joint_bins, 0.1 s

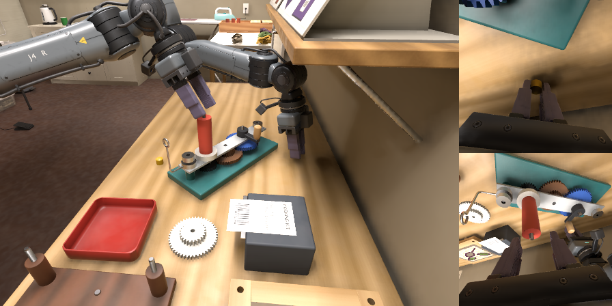R joints 22 8 -67 107 17 -89 34, 415 88 189, 48 15 -86, -30 95 0, 50. L joints 17 3 5 71 -10 -73 3, 582 285 28, 26 -1 -97, 3 100 -1, 19. Torso joints 786. Base. Camera 773 -312 409, -49 68 -54, 81 58 0

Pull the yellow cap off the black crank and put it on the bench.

127 127 129 125 128 130 128 135 129 129 126 125 129 130 128 97 128 128 128 128
